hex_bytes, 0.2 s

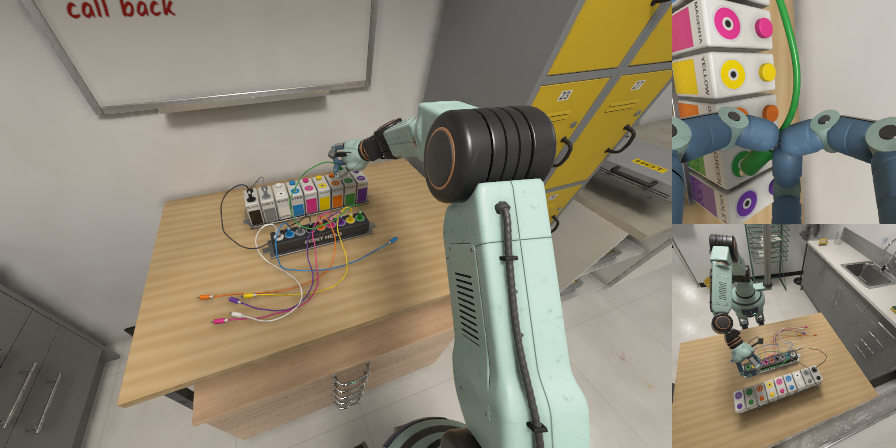R 1 433 724, -54 62 57, 28 -51 81, 2, tips 0 -12 133, 6 3 131, -5 5 132. Base. Camera 647, 0 70 72, 100 0 0

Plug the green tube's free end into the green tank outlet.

7119AF8CC70987BB18FFC800800800800800800800800800800800800
